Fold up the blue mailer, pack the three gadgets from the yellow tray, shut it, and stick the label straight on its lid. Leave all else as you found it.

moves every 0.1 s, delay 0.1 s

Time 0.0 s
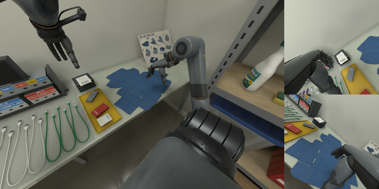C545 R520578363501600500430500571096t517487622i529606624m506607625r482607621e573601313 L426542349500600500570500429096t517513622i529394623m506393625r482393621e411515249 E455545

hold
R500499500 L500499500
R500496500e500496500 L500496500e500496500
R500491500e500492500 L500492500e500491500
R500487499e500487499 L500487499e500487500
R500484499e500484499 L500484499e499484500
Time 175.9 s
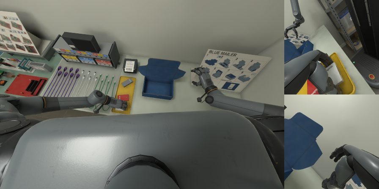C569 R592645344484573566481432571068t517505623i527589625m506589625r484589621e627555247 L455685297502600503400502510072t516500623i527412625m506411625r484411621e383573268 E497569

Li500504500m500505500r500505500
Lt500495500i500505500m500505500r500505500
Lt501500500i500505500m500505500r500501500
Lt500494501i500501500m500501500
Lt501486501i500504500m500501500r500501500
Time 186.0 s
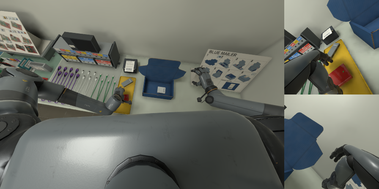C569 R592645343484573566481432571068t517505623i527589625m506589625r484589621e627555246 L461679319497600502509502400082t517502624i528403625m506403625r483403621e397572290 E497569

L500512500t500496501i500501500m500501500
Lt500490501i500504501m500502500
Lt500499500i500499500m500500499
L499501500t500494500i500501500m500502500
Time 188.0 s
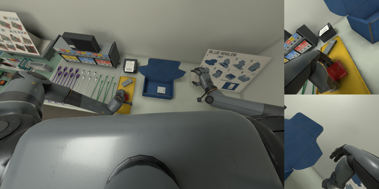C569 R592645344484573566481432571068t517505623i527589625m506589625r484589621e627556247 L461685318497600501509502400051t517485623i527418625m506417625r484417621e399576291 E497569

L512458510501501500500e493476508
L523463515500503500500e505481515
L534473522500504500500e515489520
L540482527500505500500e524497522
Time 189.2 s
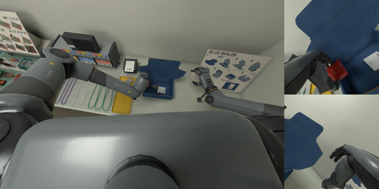C569 R592645343484573566481432571068t517505623i527589625m506589625r484589621e627555246 L507660340497600502491502400051t517485623i527418625m506417625r484417621e424569309 E497569

L536520498e535518499
L521537499500502500500e529524492
L509547499e522528487
L502548499e517527485
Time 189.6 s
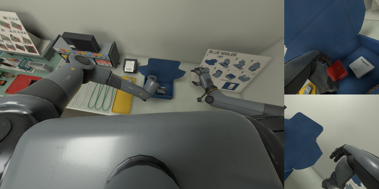C569 R592645343484573566481432571068t517505623i527589625m506589625r484589621e627555246 L521671340497600502486501401051t517485623i527418625m506417625r484417621e439576309 E497569

L498539499e512522486
L498526499e508515490
L498514499e504507495
hold
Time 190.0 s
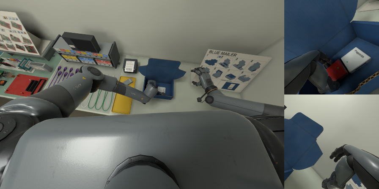C569 R592645343484573566481432571068t517505623i527589625m506589625r484589621e627555246 L522685339498600502486502401051t516485623i527418625m506417625r484417621e445586303 E497569

hold
hold
L500500501
hold
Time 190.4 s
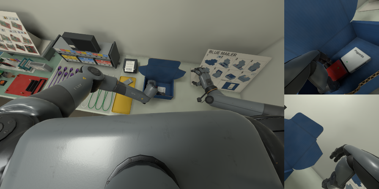C569 R592645344484573566481432570068t517505623i527589625m506589625r484589621e627556247 L522685340498600502486501401051t517485623i527418625m506417625r484417621e445586304 E497569

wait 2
Lt501485498i499508499r500502500
Lt500494500i500503500m500502500r500501500
Lt500501500i500499500m500499500r500499500
Lt500501500i500499500
Lt500502500i500498500m500498500r500498500
Lt500502500i500498500m500498500r500497500
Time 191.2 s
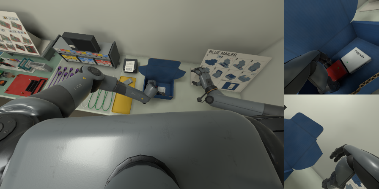C569 R592645343484573566481432571068t517505623i527589625m506589625r484589621e627555246 L522685340498600502486502401055t517487623i527415625m506415625r484416621e445586303 E497569

Lt500505500i500496500m500495500r500495500
Lt500510500i501494500m500494500r499494500
Lt500511500i500496500m500496500r500497500
Lt500510500i500499500m500499500
hold
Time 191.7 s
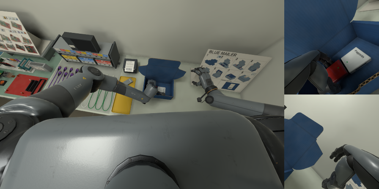C569 R592645343484573566481432571068t517505623i527589625m506589625r484589621e627555246 L521685340498600502486502401068t516495624i527410625m506410625r484410621e445586303 E497569

Lt500499500
L500499500
L499487499t500496500
L499471499
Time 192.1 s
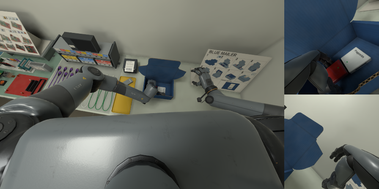C569 R592645343484573566481432571068t517505623i527589625m506589625r484589621e627555246 L521685339498600502486502401070t517497624i527411625m506410625r484410621e445586303 E497569

L498459501e486477514
L498454501e486473515
L487459501500497500500e480476511
L472469502500493500500e472481506
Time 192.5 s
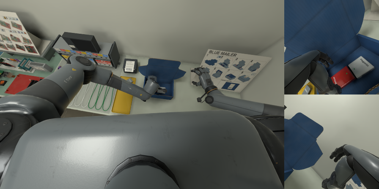C569 R592645343484573566481432571068t517505623i527589625m506589625r484589621e627556246 L520667339498600502487502401069t517496623i527411625m506410625r484410621e439577308 E497569

L459483503500491500500e467486501
L453493504500490500500e465491496
L450498504500489501500e465493492
L450499503500489501500e467492491
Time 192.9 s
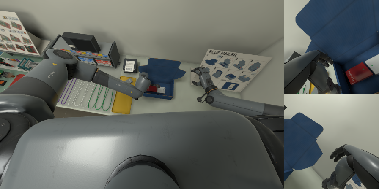C569 R592645343484573566481432570068t517505623i527589625m506589625r484589621e628555246 L503660341498600502501502400069t516496623i527411625m506410625r484410621e426570309 E497569

L450500505500487500500e469492490
L452502509499485500500e473494489
L456503515499481500500e482498491
L461505521500478501500e491502494
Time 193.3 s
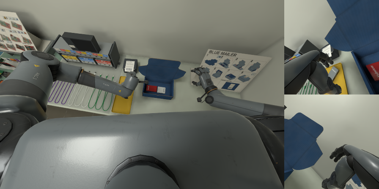C569 R592645344484573566481432570068t517505623i527589625m506589625r484589621e627556247 L482661344498600501521502402069t516496623i527411625m506410625r484410621e412568305 E497569

L467507524500476501500e499506497
L471509525500476500500e504508499
L480519519500482500500e509513499
L489530511500490501500e514519499
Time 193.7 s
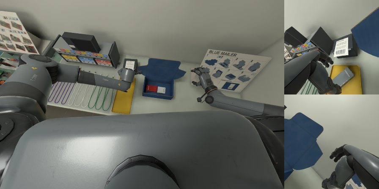C569 R592645343484573566481432571068t517505623i527589625m506589625r484589621e627556246 L468664354497600500553502416069t516496623i527411625m506410625r484410621e410569303 E497569

L495525504500495501500e512515499
hold
L500501500501500500500
hold
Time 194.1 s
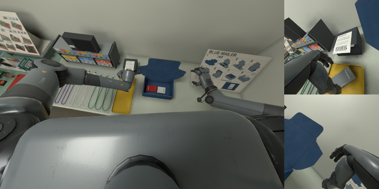C569 R592645343484573566481432571068t517505623i527589625m506589625r484589621e627556246 L466672356497600500559502419069t516496624i527411625m506410625r484410621e414575302 E497569

L500501500t500498500i500501500m500502500r500501500
L501513501500502500500i500500499m500500499r500504500
L503528501500503500500t501493500i500503500m500502499
L502531501t500497500i500503500m500503500
